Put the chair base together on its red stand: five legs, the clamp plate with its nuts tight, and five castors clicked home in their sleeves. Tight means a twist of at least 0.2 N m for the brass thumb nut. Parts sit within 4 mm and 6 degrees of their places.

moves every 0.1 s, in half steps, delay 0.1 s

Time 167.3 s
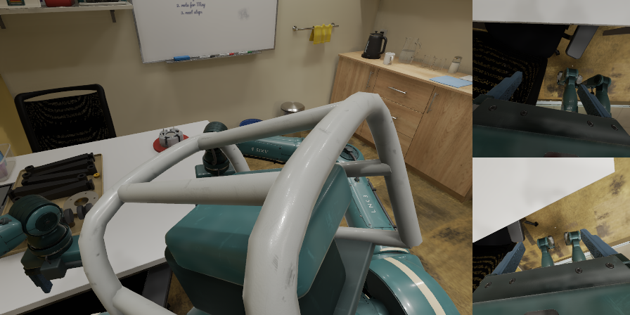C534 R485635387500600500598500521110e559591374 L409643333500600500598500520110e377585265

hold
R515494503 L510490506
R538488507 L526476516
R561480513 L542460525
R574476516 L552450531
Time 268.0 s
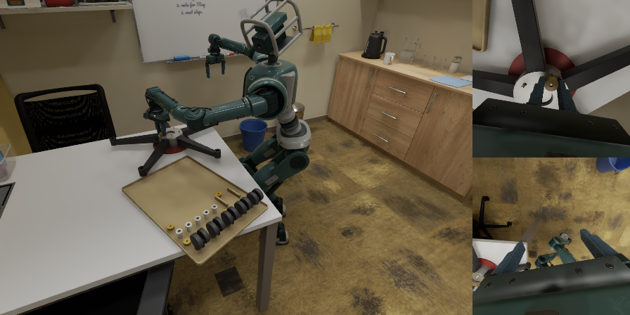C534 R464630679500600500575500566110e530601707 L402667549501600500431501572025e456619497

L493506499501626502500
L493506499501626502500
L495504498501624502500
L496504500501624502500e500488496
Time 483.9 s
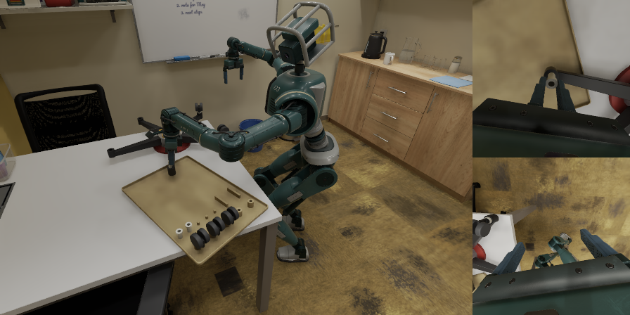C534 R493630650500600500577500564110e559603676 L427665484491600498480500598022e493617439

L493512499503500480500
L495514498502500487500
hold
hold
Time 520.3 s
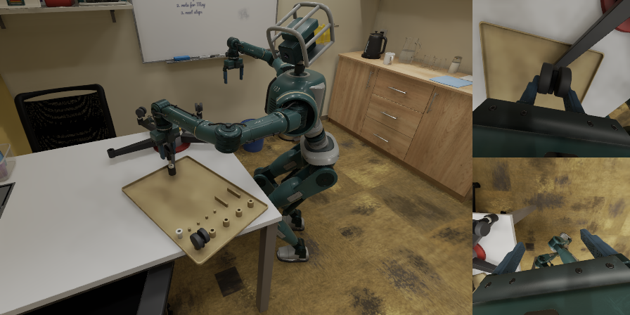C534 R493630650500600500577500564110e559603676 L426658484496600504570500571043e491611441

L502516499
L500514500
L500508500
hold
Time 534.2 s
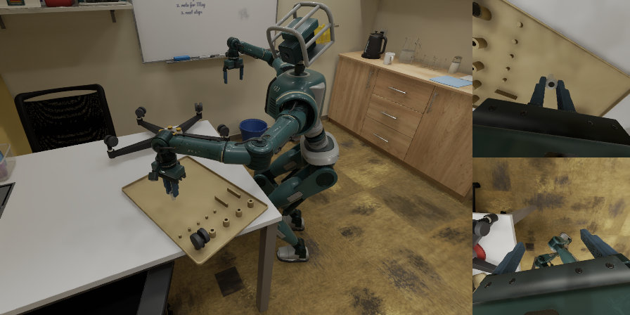C534 R493630650500600500577500564110e559604676 L437661436500600500419500559022e510611422

L462486621500554500500
L463486623500554500500
L461486624500556500500
L463490616500554500500e443492568
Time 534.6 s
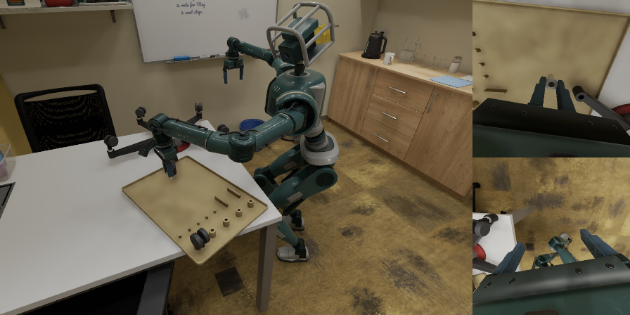C534 R493630650500600500577500564110e559603676 L430658462501600500449500586022e497611434

L467502598501544502500e453494561
L476516576501534502500
L487524545501520502500
L494522519500508500500
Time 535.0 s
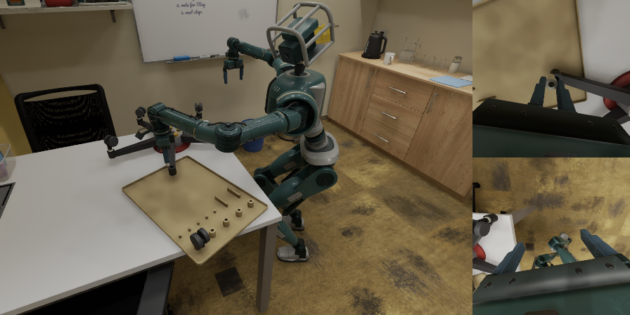C534 R493630650500600500577500564110e559604676 L424660481500600500477500597022e489611444

L497512504500502500500
hold
hold
hold
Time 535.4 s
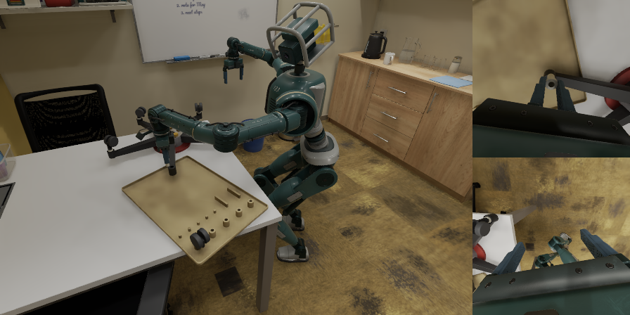C534 R493630650500600500577500564110e559604676 L424662483500600500478500598022e489611444

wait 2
L513506502498500513500
L522510504494500523500
L522512504494500523500
L516510505497500515500
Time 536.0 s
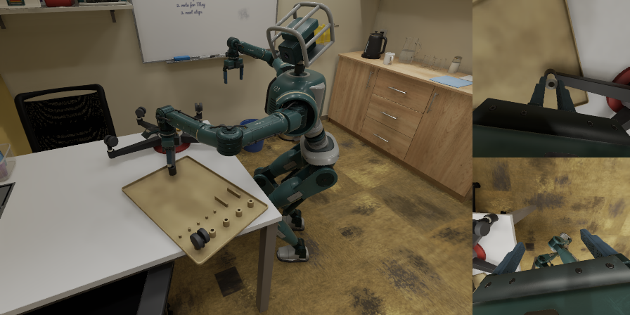C534 R493630650500600500577500564110e559604676 L427663483488599497478500598022e493612438

L511510503
L505506502
L503506501
L503506501500500496500
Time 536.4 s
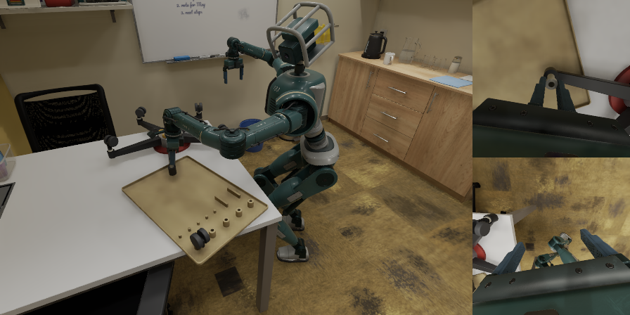C534 R493630650500600500577500564110e559604676 L428665484484599497478500598022e494613436

L500506500502500490500
L497506499504500482500
L495506498505500479500
L495504498504500482500
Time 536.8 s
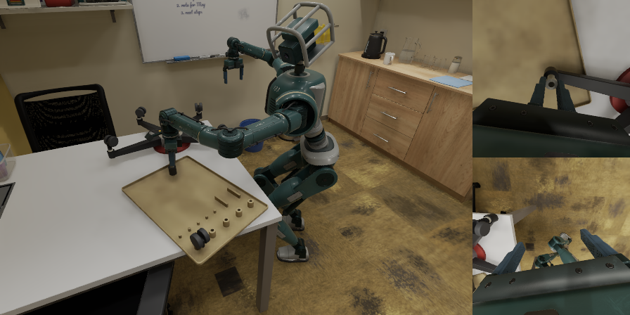C534 R493630650500600500577500564110e559604676 L428666484495600499478500598022e492614440

L497502499502500490500
L497502499
hold
hold
L499508498
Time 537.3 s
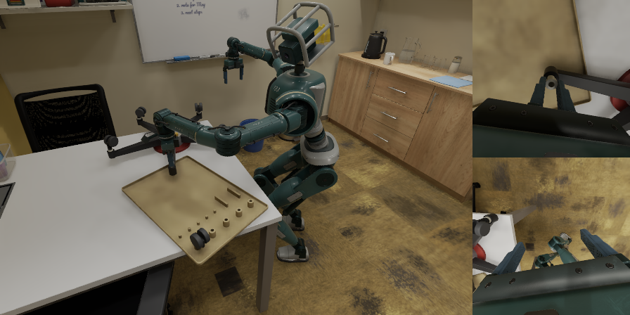C534 R493630650500600500577500564110e559604676 L427667484500600500478500598022e490614442

L499518498
L499524498
L500520500
L500512500
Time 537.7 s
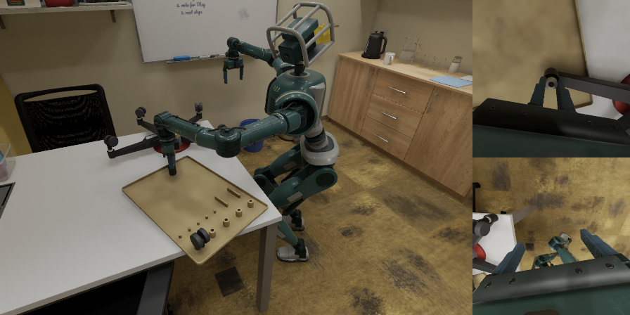C534 R493630650500600500577500564110e559604676 L427671483500600500478500598021e491615442

hold
hold
L500504500500500500511
hold
hold
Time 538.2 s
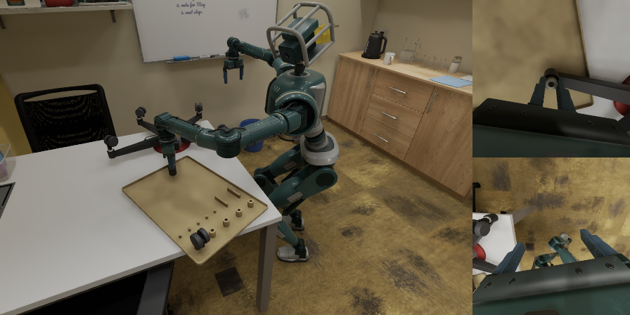C534 R493630650500600500577500564110e558604676 L427670483499600500478500598030e491616441

hold
L499498503
L499486503
L505468493500494500500e502482495
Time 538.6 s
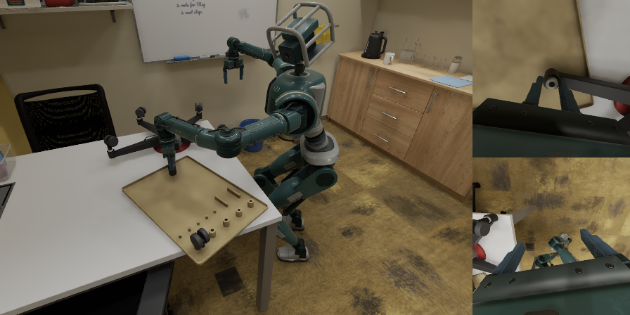C534 R493630650500600500577500564110e559604676 L427670483500600500478500598032e491615442

L511448474502482499500e512474480
L522448443502462499503e532476457
L539466410500442500500e551488438
L549480387500426500505e567494425
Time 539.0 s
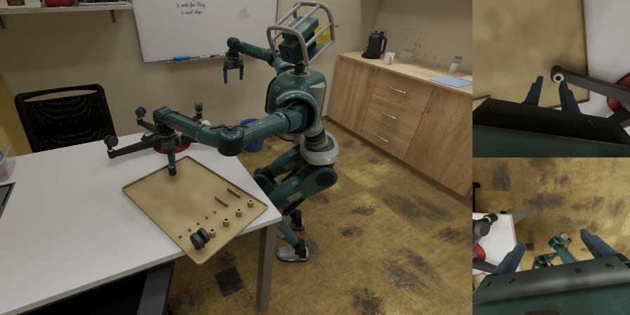C534 R493631650500600500577500564110e559604676 L430661475500600500460500592035e497611433

L553488376502418499500e576496429
L553492371501416497505
L553492371501416497500
L553492371500416500505
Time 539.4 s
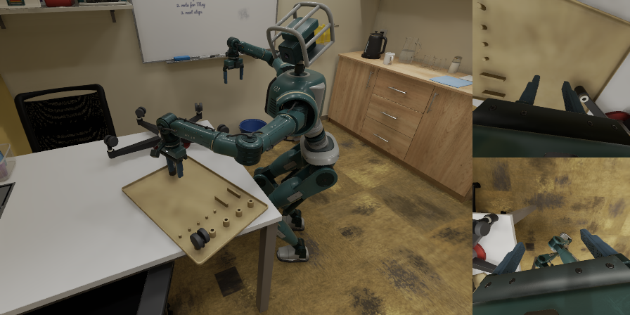C534 R493630650500600500577500564110e559604676 L441658449500600500416500554046e513611420

L554492370500416500500
L554492370499416498503
L554492373501416497500
L554494373501416497500
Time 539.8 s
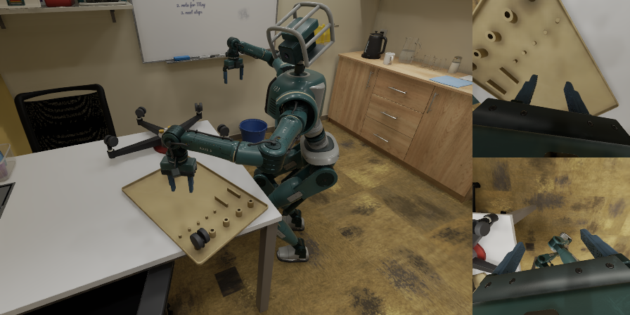C534 R493630650500600500577500564110e559604676 L452656422500600500400500496054e528611412

L553494371500416500500
L549500382500424500500
L542512399500436500500
L529522431499456498500
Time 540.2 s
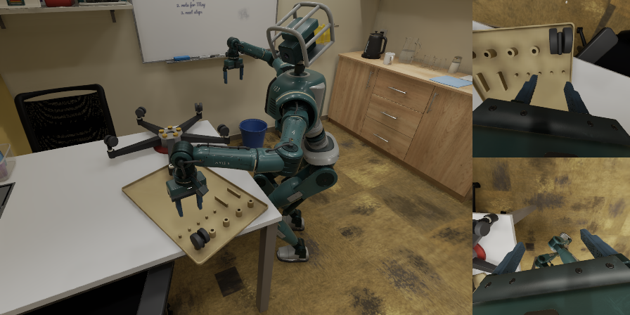C534 R493630650500600500577500564110e559604676 L463656394500600501422500438054e537610410

L515526463497476499500
L504520487498490501500
hold
hold
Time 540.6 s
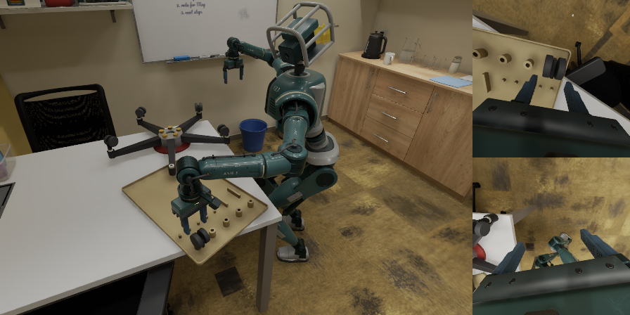C534 R493630650500600500577500564110e559604676 L465660389500600500430500429054e538611409

hold
hold
hold
L499518498
L501534497
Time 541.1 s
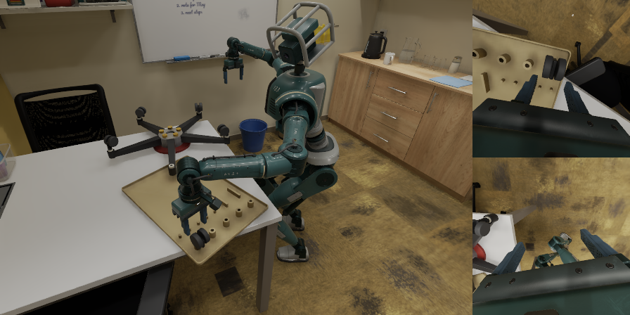C534 R493630650500600500577500564110e559604676 L465661389500600500429500429054e538611409

L501542497
L501542497
L500540500
L500536500
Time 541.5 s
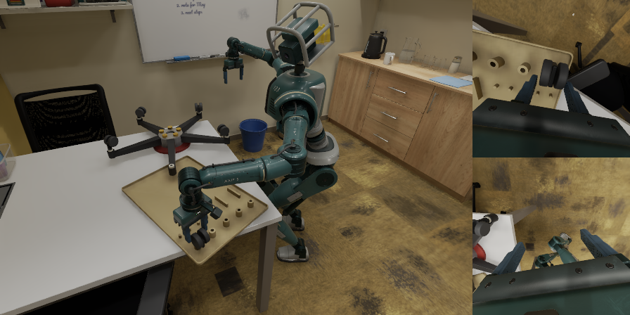C534 R493630650500600500577500564110e559604676 L466670388500600500429500429054e538612409

L500522500
hold
hold
L500500500500500500482
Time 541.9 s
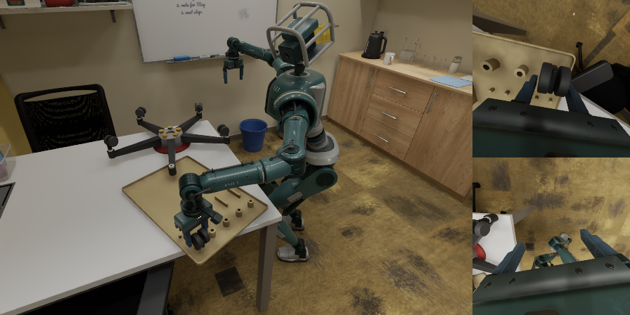C534 R493630650500600500577500564110e559604676 L466673388500600500429500429054e538612409

hold
hold
hold
hold
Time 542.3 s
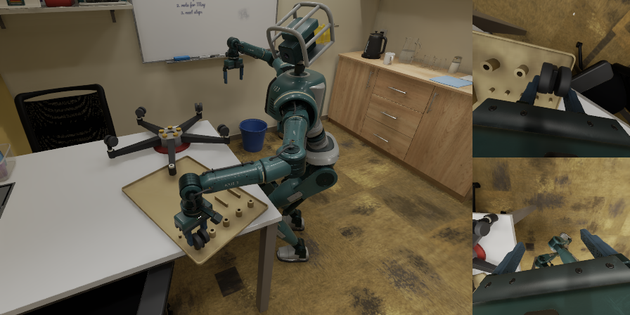C534 R493630650500600500577500564110e559604676 L466673388500600500429500429043e538612409

hold
L500486500500500500490
L499470503
L497448508500502500500
L491434522500506500500
L475440556502514499500
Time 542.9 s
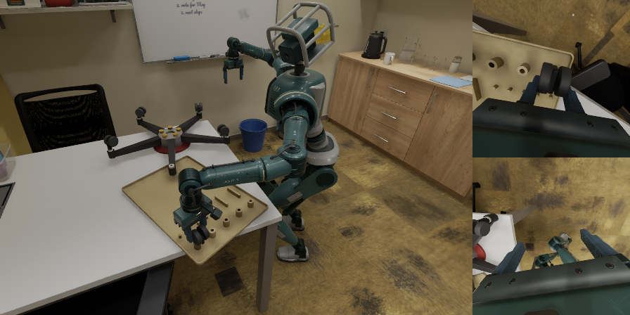C534 R493630650500600500577500564110e558604676 L465666389500600500429500430043e538611409

L463456585499522498500
Re499500498 L451474609499528498500e461494511
L446482622499530498500
L443484629499532498500
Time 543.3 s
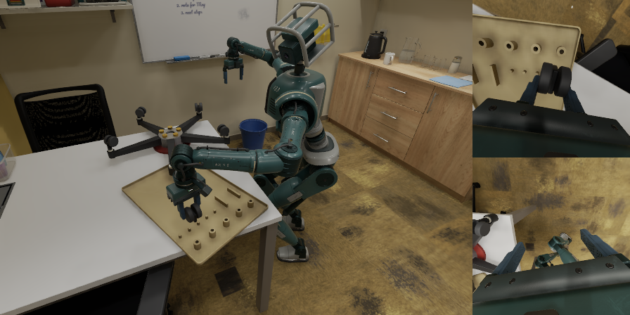C534 R493630650500600500577500564110e558604676 L457657408500600499418500442043e531610411

L444486631497534499500
L445486628497534499500
Re500502500 L445484628497532499500e422492541
L443484629499532498500e420488550
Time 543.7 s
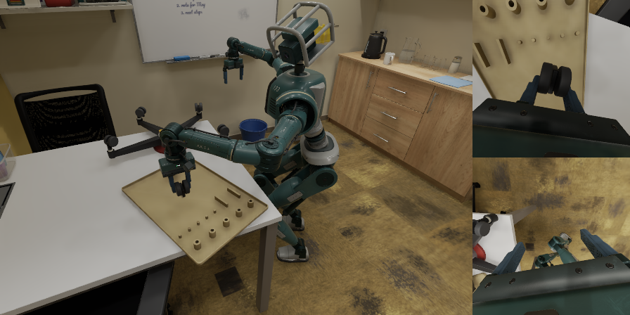C534 R493630650500600500577500564110e558604676 L446654435501600497407500464043e515610418

Re502498499 L443484629498532501500e417486557
L443486629498532501500
L444486626498532501500
L451498609498528501500
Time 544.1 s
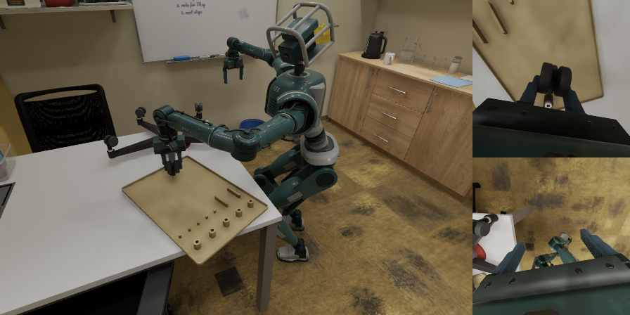C534 R493630650500600500577500564110e559603676 L434651462501600496401500486043e498608432

L461510586498522501500
L478520552500514500500
L490524523
L498516505
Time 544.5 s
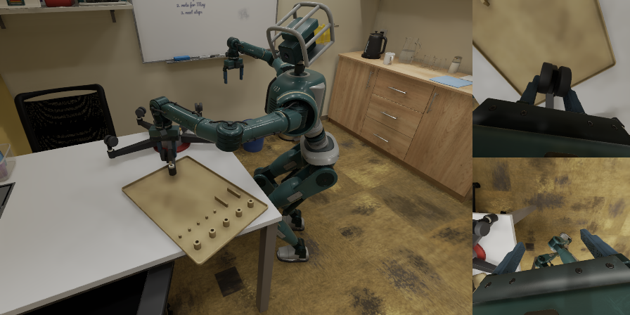C534 R493630650500600500577500564110e559603676 L427654478500600495400500500043e491609441

hold
hold
hold
hold
L497506515503500501500
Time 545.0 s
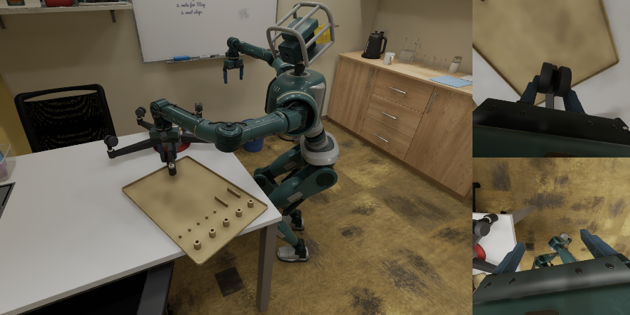C534 R493630650500600500577500564110e559603676 L427655478500600495400500500043e491609441

L497512529505500502500
L498516526504500500500
L499516512
L499516503
